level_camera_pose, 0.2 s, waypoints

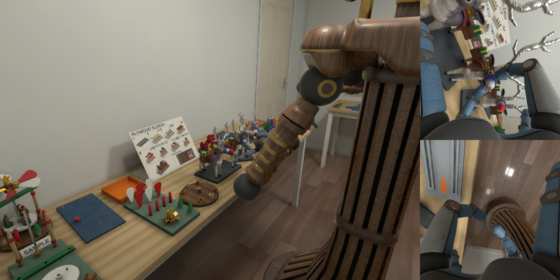R 562 531 1531, 0 100 -1, 38 -1 -93, 28, tips 0 -24 163, 144 0 160, -1 24 163, -146 0 158. L 175 518 1333, -79 20 58, -43 -85 -30, 36, tips 0 28 162, 144 0 159, 0 -28 163, -145 0 159. Base. Camera 711, -1 35 93, 100 2 0
R640633633500600499538499407028t500500500i500500500m500500500r500500500 L544629583421520558457415470036t500500500i500500500m500500500r500500500 B500500500

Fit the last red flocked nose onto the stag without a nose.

Ri503500497 L546630580421521558456415471037i501500498m500501500
